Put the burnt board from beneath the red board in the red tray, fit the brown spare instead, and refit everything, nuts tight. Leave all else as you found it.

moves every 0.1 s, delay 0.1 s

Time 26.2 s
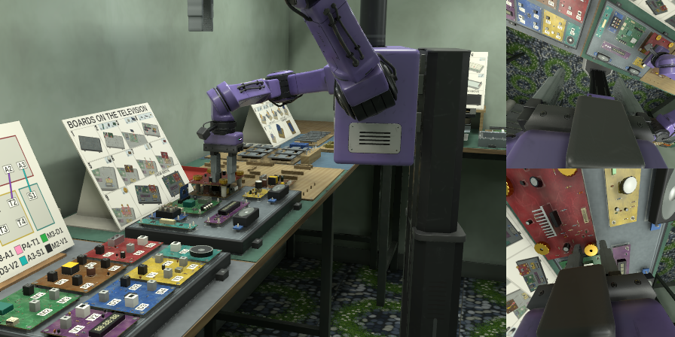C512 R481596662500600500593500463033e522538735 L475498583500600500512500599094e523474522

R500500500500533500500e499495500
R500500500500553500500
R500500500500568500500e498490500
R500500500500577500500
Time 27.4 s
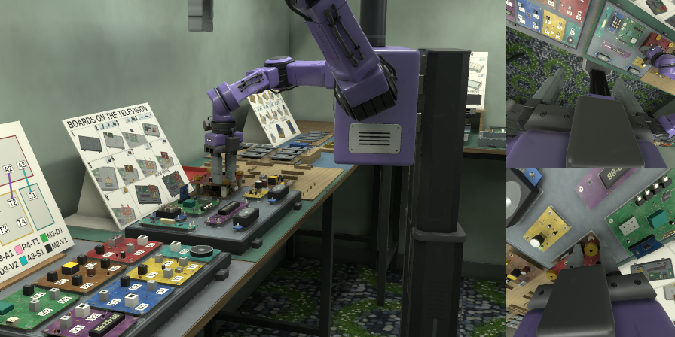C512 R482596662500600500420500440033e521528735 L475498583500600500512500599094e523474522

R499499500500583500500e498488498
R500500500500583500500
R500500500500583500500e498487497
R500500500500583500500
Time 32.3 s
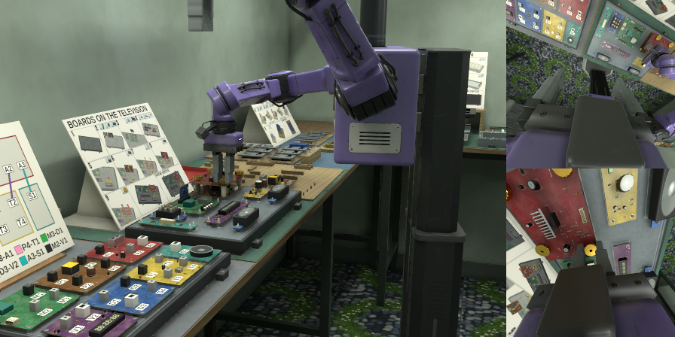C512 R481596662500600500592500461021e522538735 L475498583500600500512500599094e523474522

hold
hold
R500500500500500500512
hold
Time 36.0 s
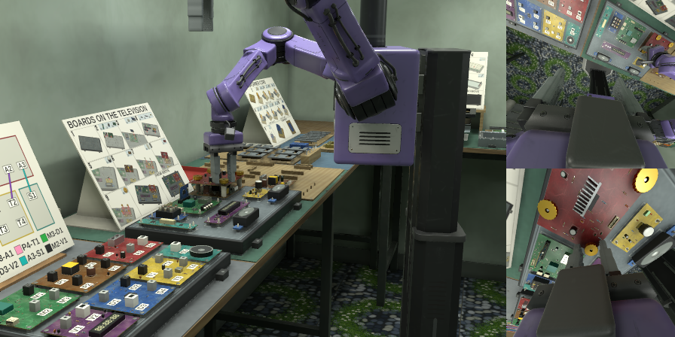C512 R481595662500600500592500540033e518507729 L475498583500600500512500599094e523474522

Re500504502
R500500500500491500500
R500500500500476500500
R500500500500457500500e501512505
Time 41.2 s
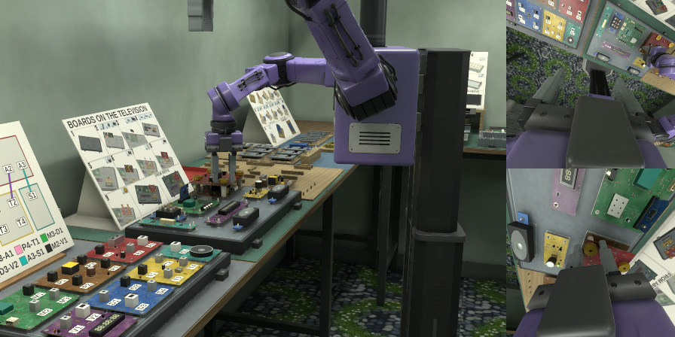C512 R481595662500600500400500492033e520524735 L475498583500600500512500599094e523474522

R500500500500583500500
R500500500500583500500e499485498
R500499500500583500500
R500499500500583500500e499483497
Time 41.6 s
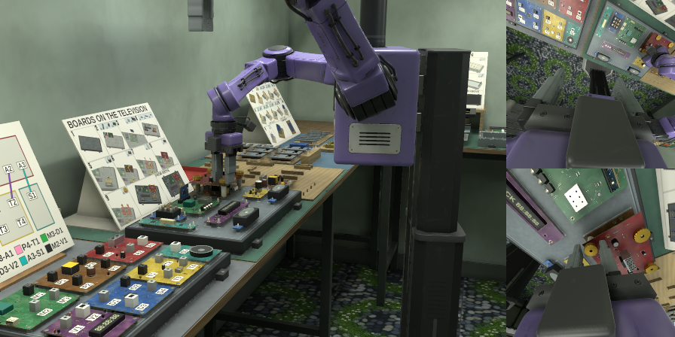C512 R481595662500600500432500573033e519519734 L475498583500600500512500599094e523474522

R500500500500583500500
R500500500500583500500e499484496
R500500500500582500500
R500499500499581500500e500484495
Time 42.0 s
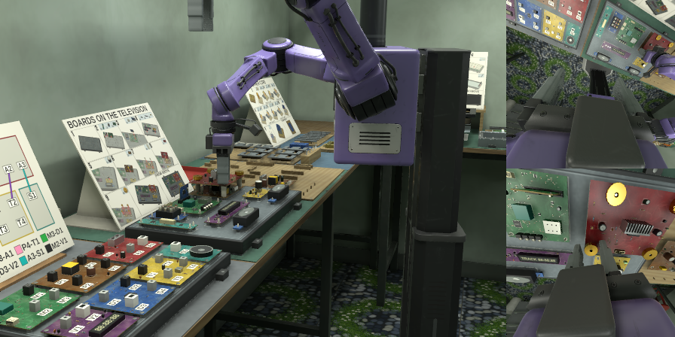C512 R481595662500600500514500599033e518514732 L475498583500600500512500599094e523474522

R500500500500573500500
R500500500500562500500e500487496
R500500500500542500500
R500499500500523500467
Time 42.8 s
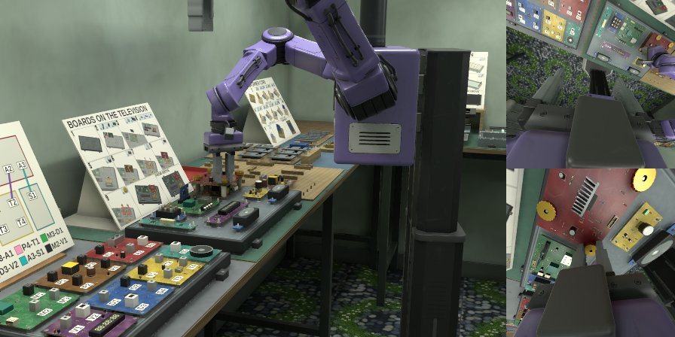C512 R481595662500600500592500540021e518507730 L475498583500600500512500599094e523474522

R500499500500485500500
R500499500500469500500e501508504
R500499500500449500500
R500499500500435500500e502517508
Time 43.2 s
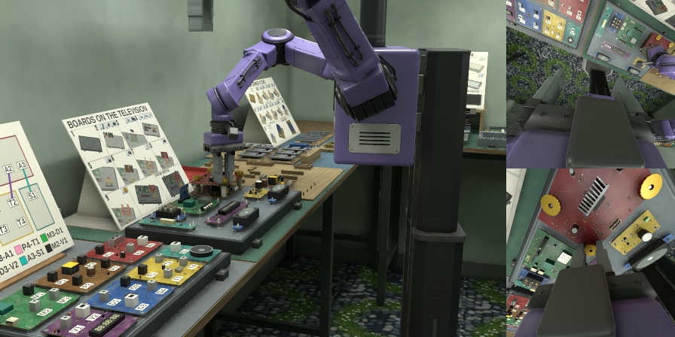C512 R481595662500600500583500556021e518508730 L475498583500600500512500599094e523474522

R500499500500426500500
R500499500500423500500e502520508
R500499500500421500500
R500499500500421500500e502518506
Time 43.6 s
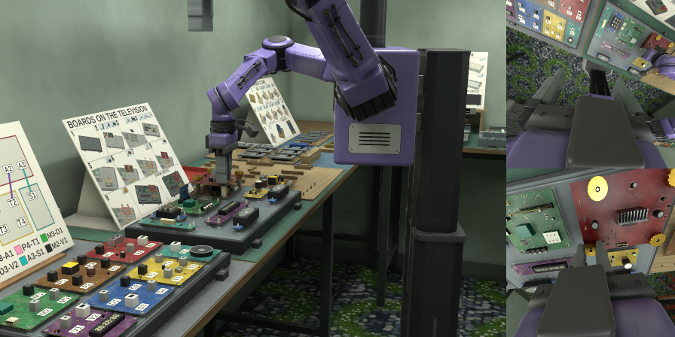C512 R481595662500600500520500598021e519513732 L475497583500600500512500599094e523474522

R500499500500421500500
R500499500500421500500e503517506
R500499500500421500500
R500499500500420500500e502516504
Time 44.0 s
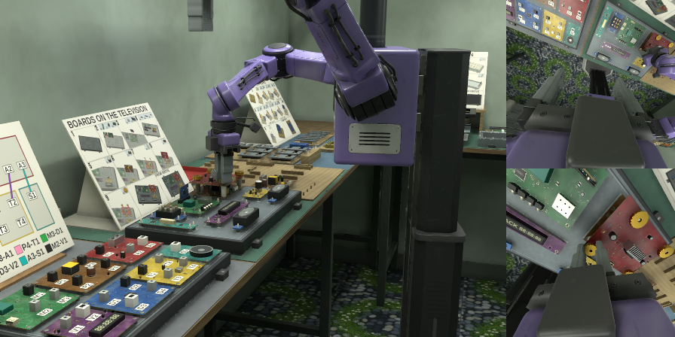C512 R481595662500600500439500579021e519518734 L475498583500600500512500599094e523474522

R500499500500420500500
R500499500500420500500e502516503
R500499500500421500500
R500499500500421500500e502518501
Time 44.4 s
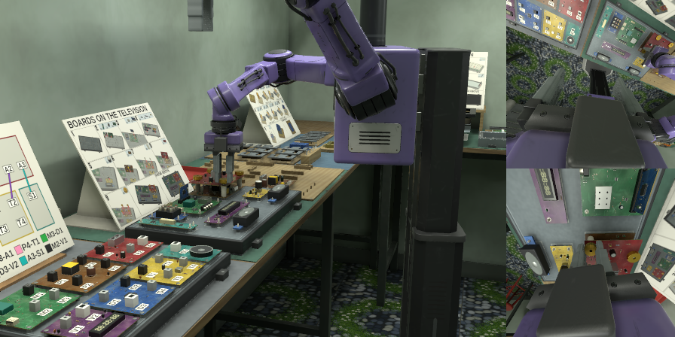C512 R481595662500600500400500505021e520523735 L475498583500600500512500599094e523474522

R500499500500421500500
R500499500500421500500e502516501
R500499500500420500500
R500499500500420500500e502513501
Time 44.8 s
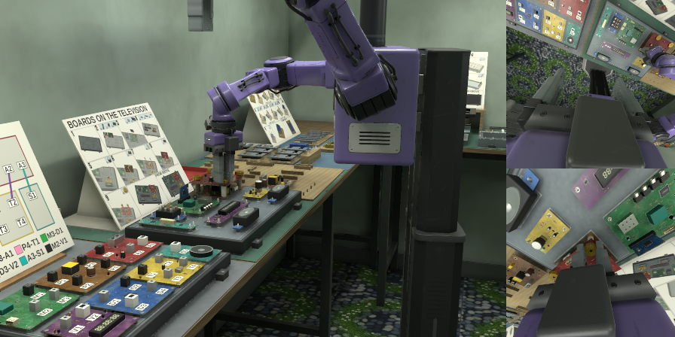C512 R481595662500600500430500428021e521528735 L475498583500600500512500599094e523474522

R500499500500420500500e502515500
R500500500500422500500
R500501500500430500500
R500500500500441500500e502509501
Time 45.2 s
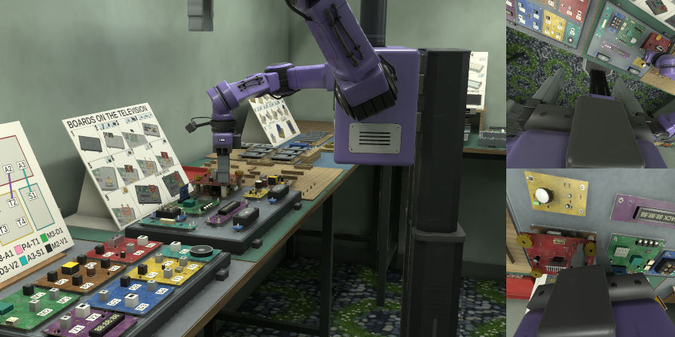C512 R481595662500600500509500400021e521532736 L475497583500600500512500599094e523474522

R500498500500460500500
R500496500
hold
hold
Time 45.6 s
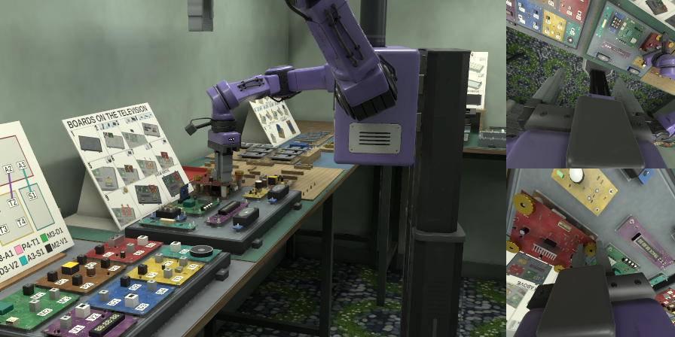C512 R481595662500600500550500413021e521534736 L475498583500600500512500599094e523474522

hold
hold
R501491500
R501483501500502500500
R502477509500515500500e505487506
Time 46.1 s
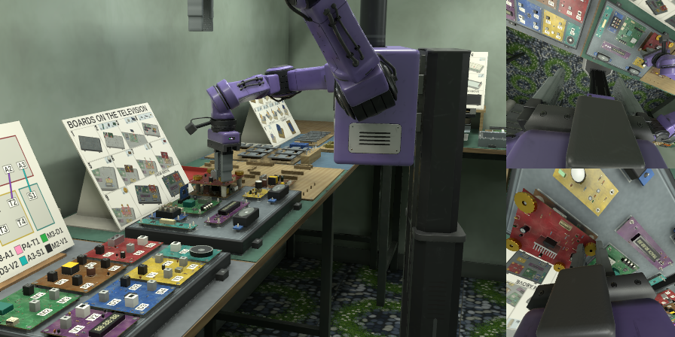C512 R481594662500600500551500414021e521534736 L475498583500600500512500599094e523474522

R503478518500531500500e513484514
R505484529500549500500e520485518
R506491537500561500500e528485524
R507497541500568500500e531488523
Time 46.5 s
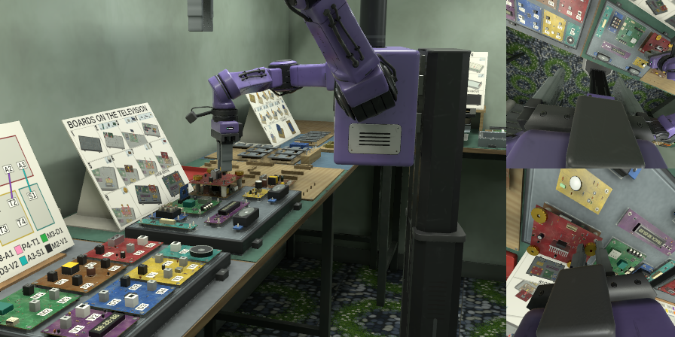C512 R482587666500600500527500404021e525530739 L475498583500600500512500599094e523474522

R508499543500571499500e533489523
R507500543500572499500e534491521
R507500543500573499500e535492518
R507500543501573500500e535494517
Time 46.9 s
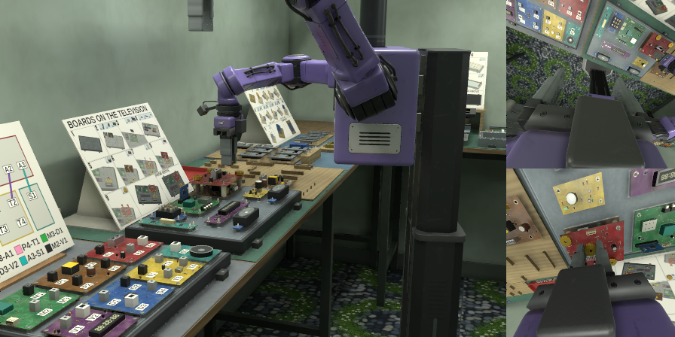C512 R484587679500600499455499411021e535526746 L475498583500600500512500599094e523474522

R508500543501573500500e535495515
R508499542501572500500e535497514
R507500542500572499500
R507499542500572499500
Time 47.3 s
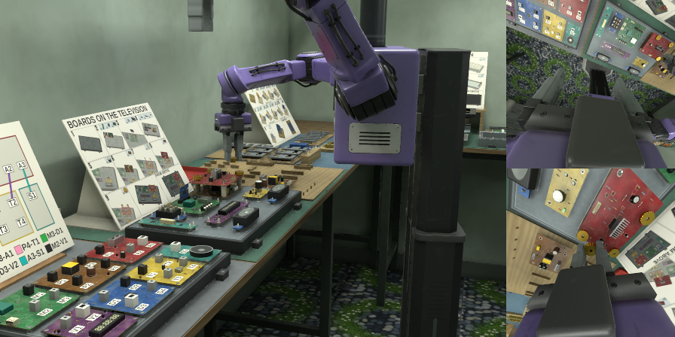C512 R487587693500600500405500470021e546524752 L475498583500600500512500599094e523474522

R507500543500573499500
R507500543500573500500
R507500543500573500500
R507500543501572500500
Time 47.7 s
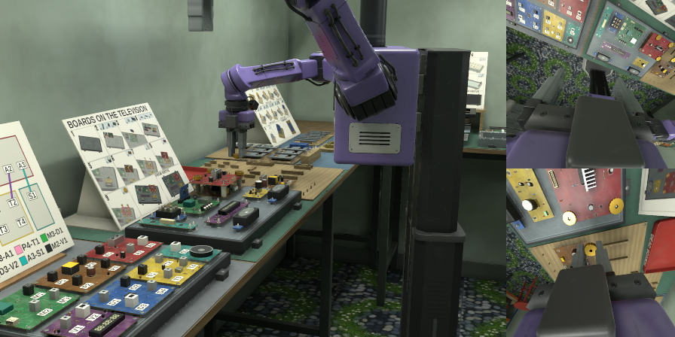C512 R489587706500600500411500546021e557524755 L475498583500600500512500599094e523474522

R507500542501571500500
R507502540500569499500
R507506538500565500500
R506514534500558500500
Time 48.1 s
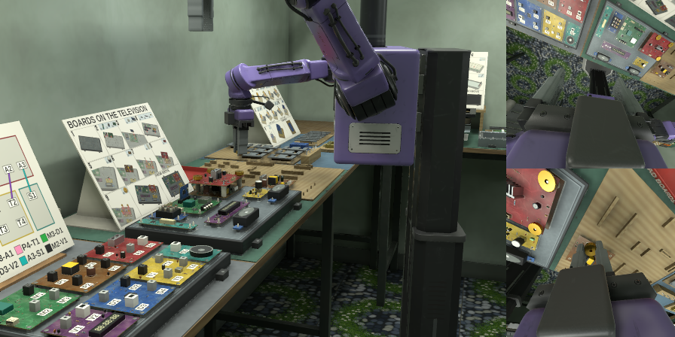C512 R491587719500600500469500595021e567525756 L475498583500600500512500599094e523474522

R505524528500548500500
R503537520500533500500
R502547511500520500500
R501553505
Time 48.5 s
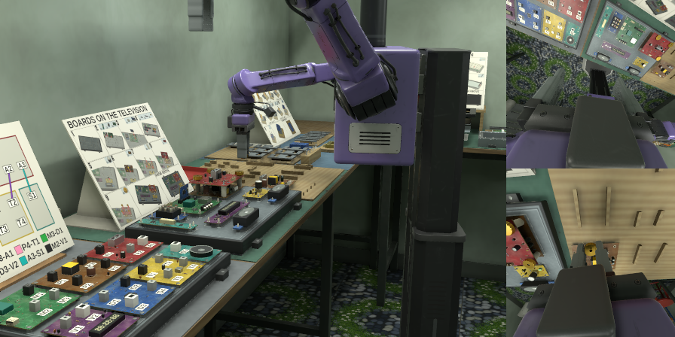C512 R493593729500600500525500597021e571526756 L475497583500600500512500599094e523474522

R501552502
R500543500
R500531500
hold
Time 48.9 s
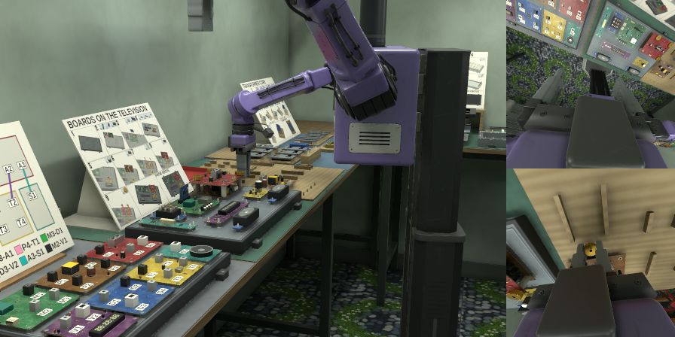C512 R493609730501600500533500594021e568527756 L475498583500600500512500599094e523474522

R501508500
hold
hold
hold
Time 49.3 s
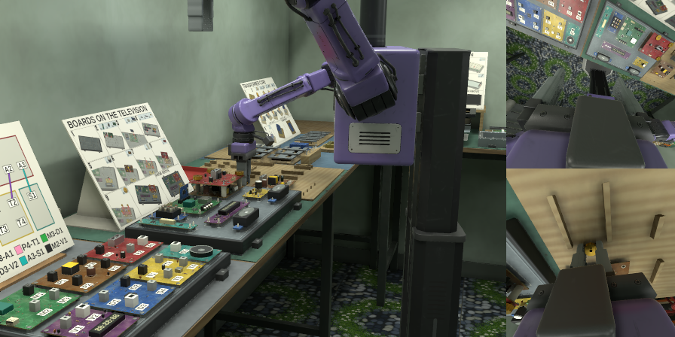C512 R493613730500600500533500594021e567528756 L475498583500600500512500599094e523474522

R500500499500500500513
hold
hold
R500500500
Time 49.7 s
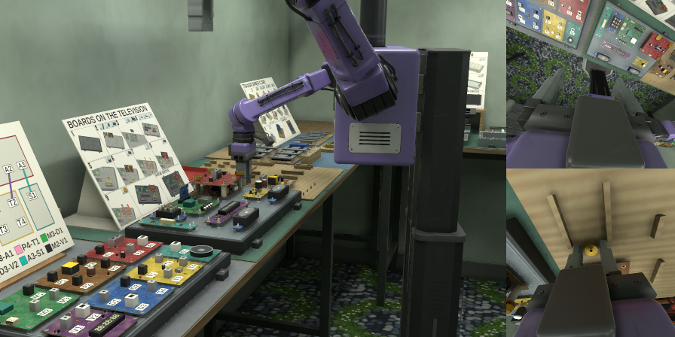C512 R493613730500600500533500594034e567528756 L475498583500600500512500599094e523474522

R500498500
R500491500
R500481500
R500465500
R499451499
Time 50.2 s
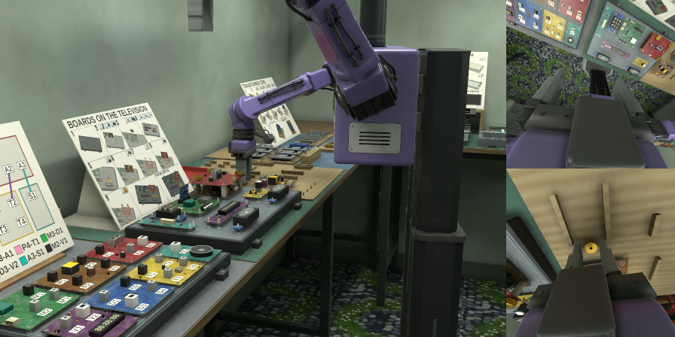C512 R493610730500600500533500594034e568527756 L475498583500600500512500599094e523474522

R498440498500502500500
R495438493500506500500
R484450476500524499500
R471467456500544499503e456491497 Le500500500
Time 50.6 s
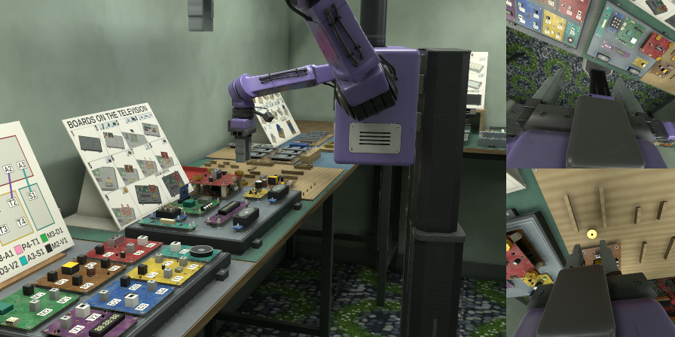C512 R492593729499600500536501593034e572526756 L475497583500600500512500599094e523474522

R459484439500561499500
R454494430500568499500
R455498431500567500500
R460500437500561501500
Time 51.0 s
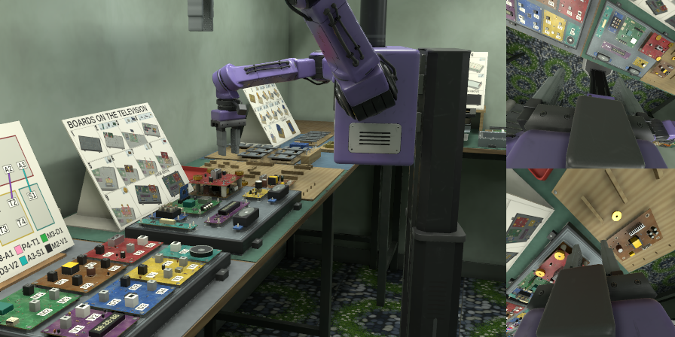C512 R480587712501600500583499556037e555523754 L474498583500600500512500599094e523474522

R471505454500546501500e452493479
R482510470500530501500
R491510485499516501500
hold
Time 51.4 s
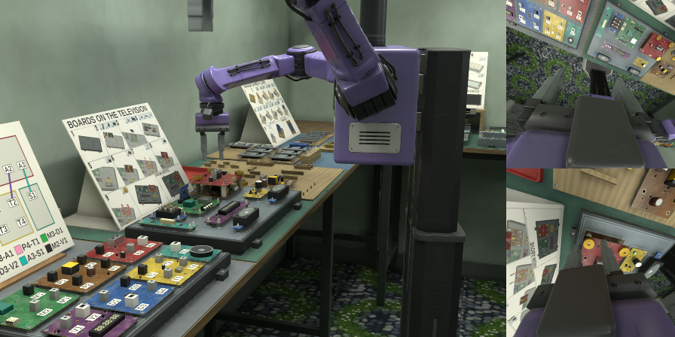C512 R471588697501600501600499510037e538520748 L475498583500600500512500599094e523474522

hold
hold
hold
R500507499
R499514499
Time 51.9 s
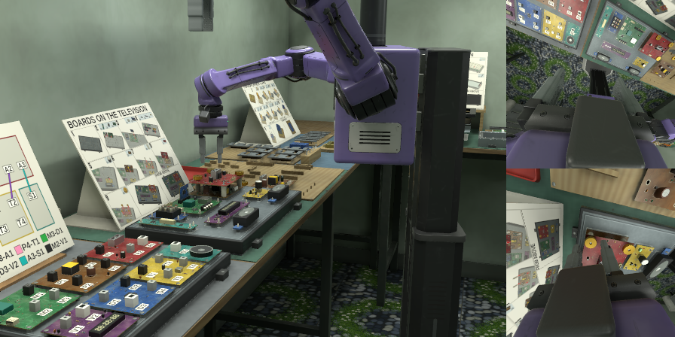C512 R471589696500600500600500506037e536520747 L475498583500600500512500599094e523474522

R499519499
R499519499
R500514499
R500508500500500500463
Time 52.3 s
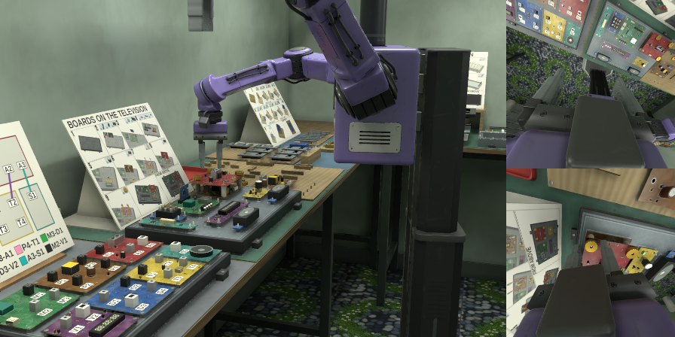C512 R470594696500600500600500506037e535522746 L475498583500600500512500599094e523474522

hold
R499501500
hold
R499501500500498500500
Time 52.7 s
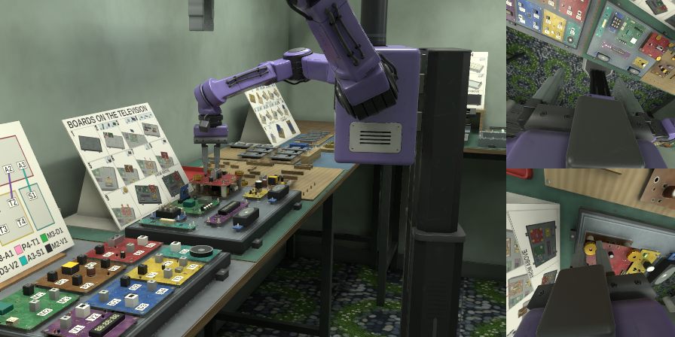C512 R471596696500600500600500506021e535522746 L475497583500600500512500599094e523474522

R499501500500485500500
R499501500500470500500e501505501
R499501500500451500500
R499501500500437500500
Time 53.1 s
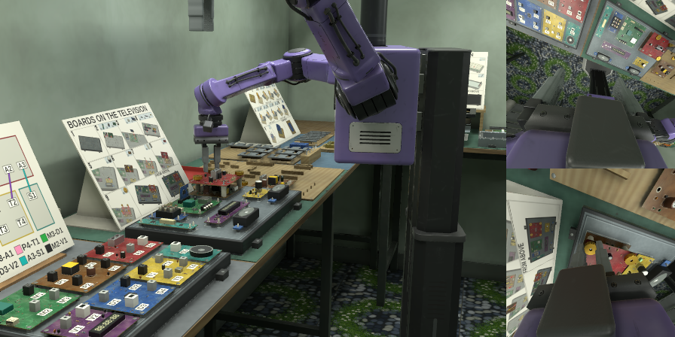C512 R471596696500600500597500523021e535522746 L475497583500600500512500599094e523474522

R499501500500428500500e501509502
R498501500500424500500
R498501500500423500500
R498501500500422500500e501508500
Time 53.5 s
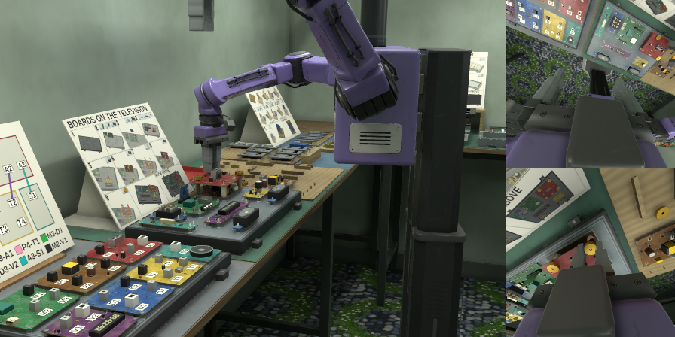C512 R471596696500600500556500583021e535525747 L475497584500600500512500599094e523474522

R498501499500422500500
R498501499500422500500e501510500
R498501499499422500500
R498501498499422500500
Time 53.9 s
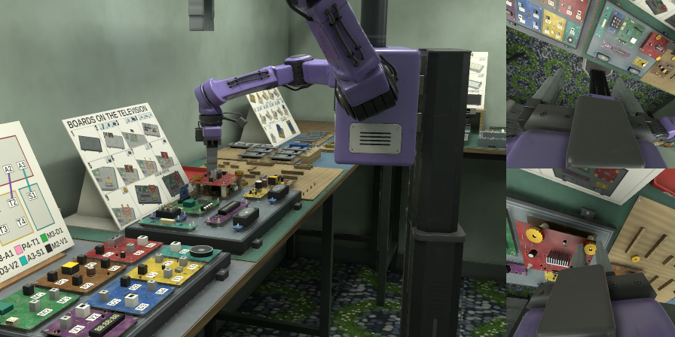C512 R471596696500600500476500597021e536527747 L475497584500600500512500599094e523474522

R498501498499423500500e501509500
R498501498499423500500
R498501497499423500500
R498501497499422500500e501508500
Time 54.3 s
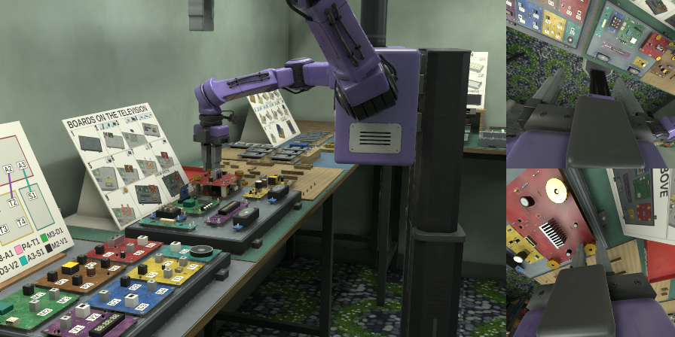C512 R471596697500600501412500548021e536529747 L475497584500600500512500599094e523474522

R499501497499422500500
R499501497499422500500e502511500
R499501497499422500500
R500501497499422500500
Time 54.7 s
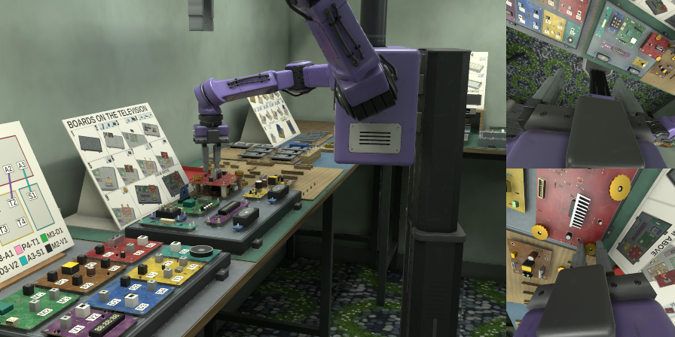C512 R470596697500600501406500467021e537531747 L475497584500600500512500599094e523474522

R500501497499422500500e500508499
R500501497500423499500
R500501497500423499500e500509499
R501501497500422499500
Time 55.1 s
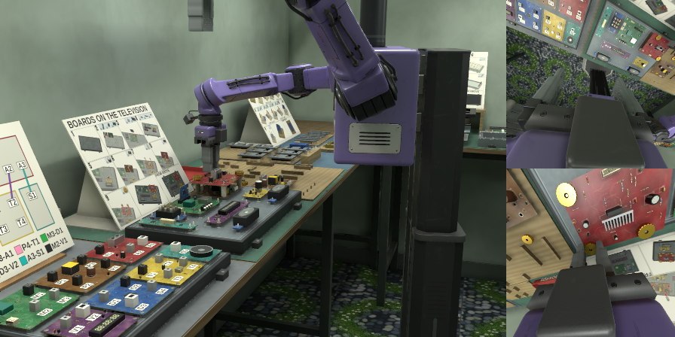C512 R470596696500600500461500408021e537533747 L475498584500600500512500599094e523474522

R501501498500422500500e500510498
R501501498500423500500
R501501498500431500500
R501501499500442500500
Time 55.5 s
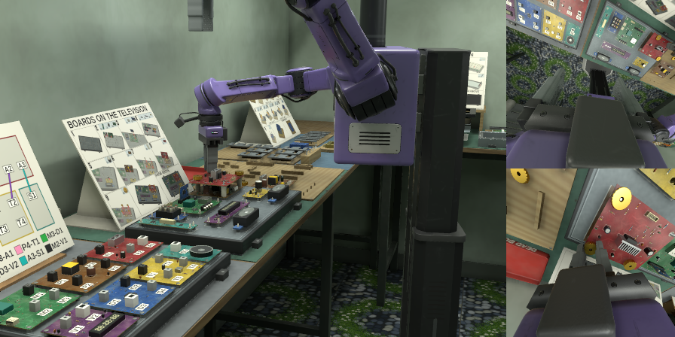C512 R470596696500600500541500409021e537536747 L475498583500600500512500599094e523474522

R501501499500461499500
R500501499500478499500
Re499503499
hold
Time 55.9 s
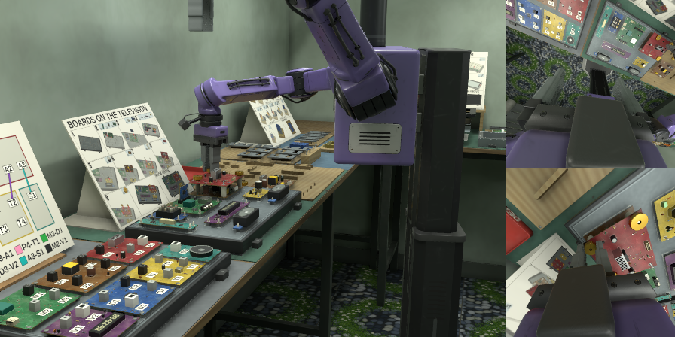C512 R470596696500600500575500434021e537536747 L475497583500600500512500599094e523474522

hold
hold
hold
R500501500500500500512
hold
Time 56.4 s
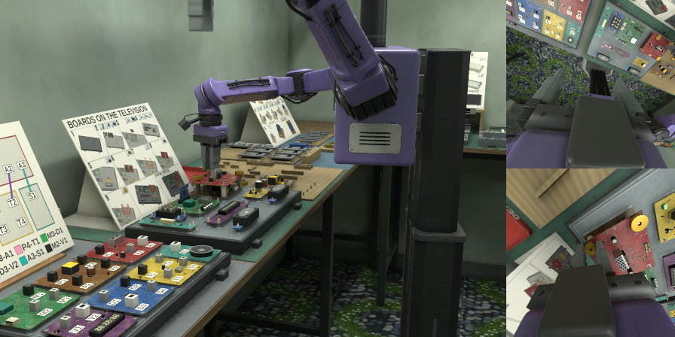C512 R470596696500600500576500435021e537537746 L475497583500600500512500599094e523474522

hold
hold
R500500500500508500500
R500500500500523500500
